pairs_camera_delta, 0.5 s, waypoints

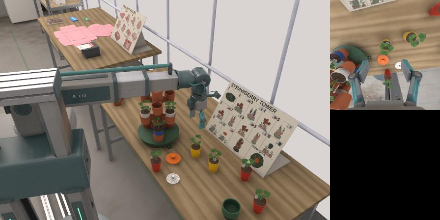R 146 51 1297, 1 81 59, 40 54 -74, 78. Base. Camera 1729, -2 -81 -59

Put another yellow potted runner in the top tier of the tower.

position x=+5 y=+121 z=+85 rotation rx=-0.3 ry=-1.9 rz=-1.6 | base forward=+0 left=+0 turn_left=+0.0
